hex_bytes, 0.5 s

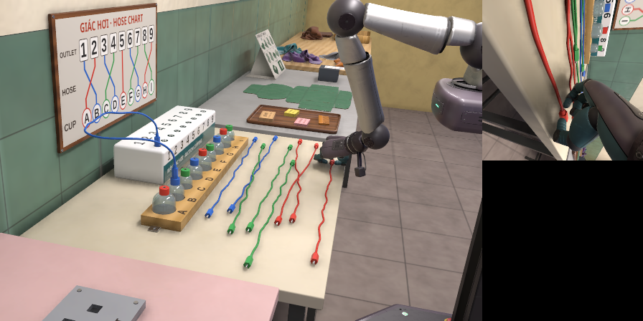R 329 565 1523, 16 68 71, -97 -1 23, 9, tips 16 30 106, 17 66 107, 6 44 74, -10 40 66, -22 39 59. Base. Camera 566, 2 35 94, 100 -6 0

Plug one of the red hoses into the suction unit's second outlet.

801804802800800800FD980E85D7BE80F7A67C38008007E880080C7EC800800800800800800
